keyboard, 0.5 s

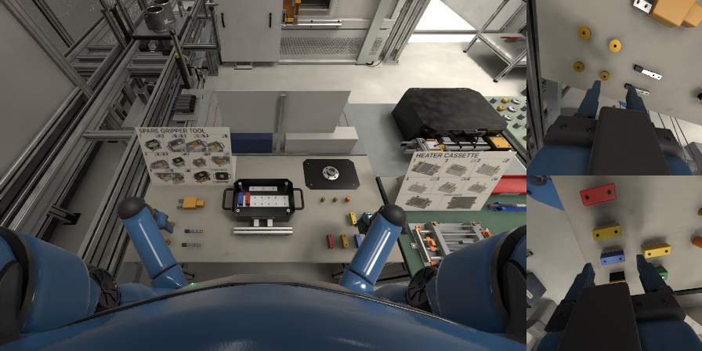R 398 817 222, -1 100 0, 0 0 100, 78. L -400 794 237, 0 100 0, 98 0 18, 48. Base. Head 0 58. Camera 906, 0 85 53, 100 0 0

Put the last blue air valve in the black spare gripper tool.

R> d9 f17 s3
